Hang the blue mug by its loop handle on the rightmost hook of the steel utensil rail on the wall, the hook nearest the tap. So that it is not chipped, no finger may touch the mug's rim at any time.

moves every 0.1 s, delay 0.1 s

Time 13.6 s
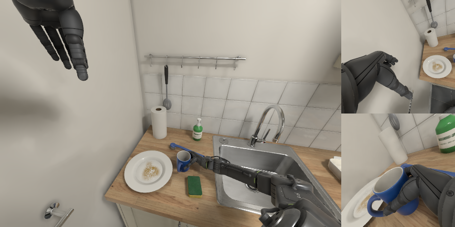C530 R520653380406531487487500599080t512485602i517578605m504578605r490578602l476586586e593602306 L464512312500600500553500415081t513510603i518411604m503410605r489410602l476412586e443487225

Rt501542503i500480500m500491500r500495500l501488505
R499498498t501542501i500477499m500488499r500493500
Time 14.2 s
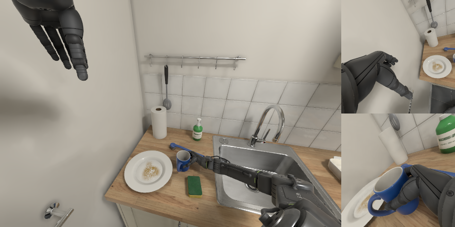C530 R520652379406531487487500599072t512494604i518578605m503578605r489578602l477575591e594601306 L464512312500600500553500415081t513510603i518411604m503410605r489410602l476412586e443487225

R511464502512511505500
R517460504515513507500
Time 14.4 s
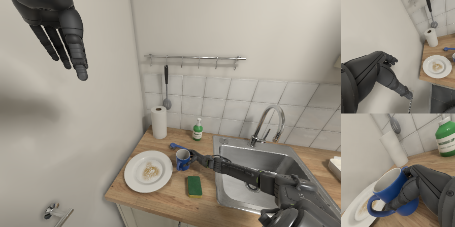C530 R521648380405530490489497599071t511493604i518577605m503577605r489577602l477574592e596601304 L464512312500600499553500415081t513510603i518411604m503410605r489410602l476412586e443487225

R520462506516514508500
R521467507514513508500
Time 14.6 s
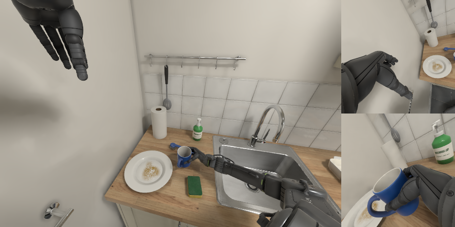C530 R523643381404528499496490599071t511493604i518577605m503577605r489577602l477574592e598601300 L464512311500600500553500415081t513510603i518411604m503410605r489410602l476412586e442487225

R516477505510509506500
R509486502506505504500
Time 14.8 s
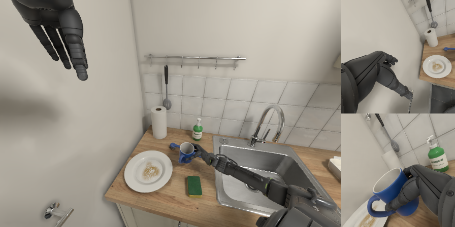C530 R526637383403524508503481598071t511493604i518577605m503577605r489577602l477574592e599604296 L464512312500600500553500415081t513510603i518411604m503410605r489410602l476412586e442487225

hold
hold
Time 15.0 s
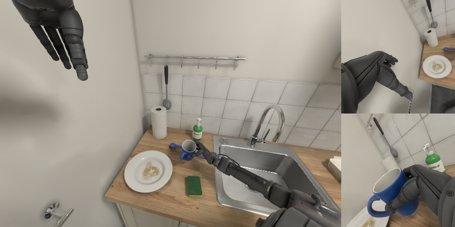C530 R528634384403521512508478597071t511493604i518577605m503577605r489577602l477574592e599605294 L464512312500600500553500415081t513510603i518411604m503410605r489410602l476412586e442487225

R500498498t503537501r501492500
hold
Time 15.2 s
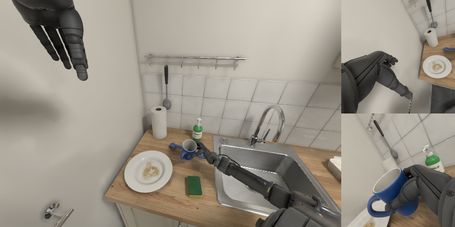C530 R528634384403520513508477597071t511493604i518577605m503577605r489577602l477574592e599606293 L464512312500600500553500415081t513510603i518411604m503410605r489410602l476412586e442487225

R501498499500501501500
R505492501503502503500
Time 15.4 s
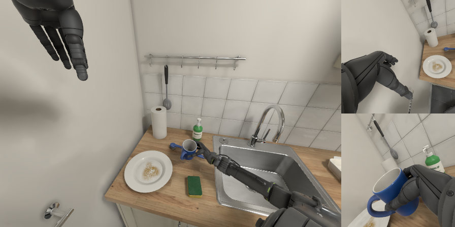C530 R528634384403520513508477597071t512493604i518577605m503577605r489577602l477574592e599606293 L464512312500600500553500415081t513510603i518411604m503410605r489410602l476412586e442487225

R512485503506505507500
R522474507510508511500
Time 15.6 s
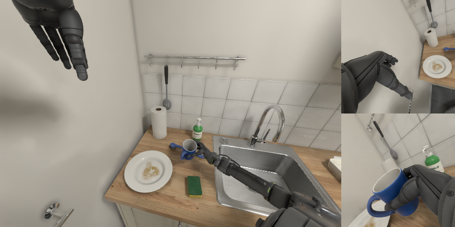C530 R529634384403519514509476597071t512493604i518577605m503577606r489577602l477574592e599606293 L464512312500600500553500415081t513510603i518411604m503410605r489410602l476412586e442487225

R530466511512511514500
R538458515512513517500e489518487
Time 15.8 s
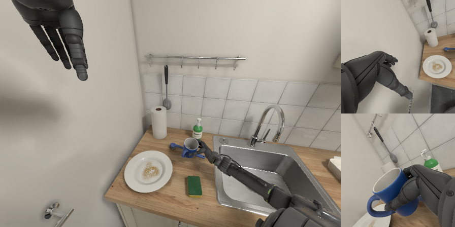C530 R531630385403514518514473595071t512493604i518577605m503577606r489577602l477574592e598608291 L464512312500600500553500415081t513510603i518411604m503410605r489410602l476412586e442487225

R543453518510514520500
R546450520507513521500
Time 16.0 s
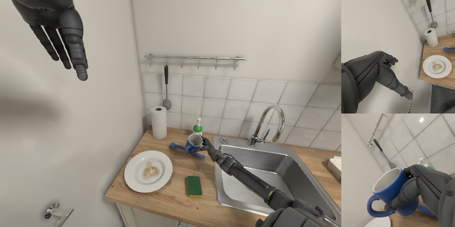C530 R537624388403504525522468592071t512493604i518577605m503577606r490577602l477574592e597610289 L464512312500600500553500415081t513510603i518411604m503410605r489410602l476412586e442487225

R547449521504513522500
R548447521501512523500
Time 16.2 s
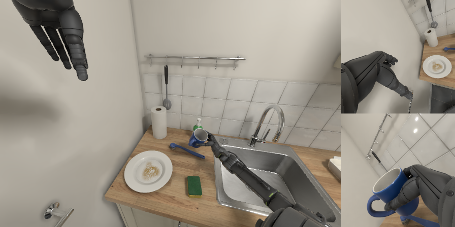C530 R543617391405493531532467589071t512493604i518577605m503577606r490577602l477574592e596612288 L464512312500600500553500415081t513510603i518411604m503410605r489410602l476412586e442487225

R547447521497511523500t502536501i499477498m501489498
R547446521494511523500
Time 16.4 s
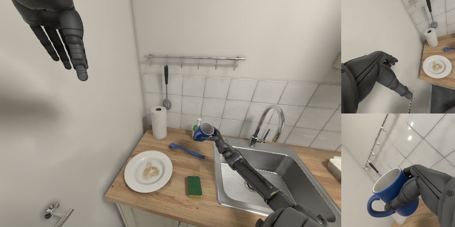C530 R551609395409482537541470586071t512493604i518577605m503577606r490577602l477574592e596613288 L464512312500600500553500415081t513510603i518411604m503410605r489410602l476412586e442487225

R545446520491511522500
R544446520489511522500
